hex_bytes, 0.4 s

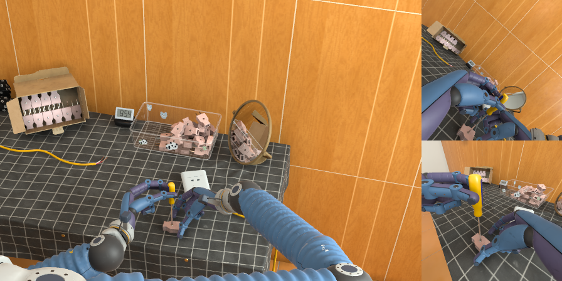R -45 1309 1239, -62 77 -17, -26 1 96, 37, tips 15 4 144, 15 78 142, 6 35 80, -9 31 70. L -71 1192 1233, 87 1 49, 49 4 -87, 13, tips 17 -27 145, 24 -55 142, 7 -54 142, -9 -29 61. Camera 1936, 2 64 77, 100 -3 0

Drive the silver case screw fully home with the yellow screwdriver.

800800800800800800AEC8008008008008008008008008008008008008027F180857181D7FAFFA800800800800800800800800800800800800
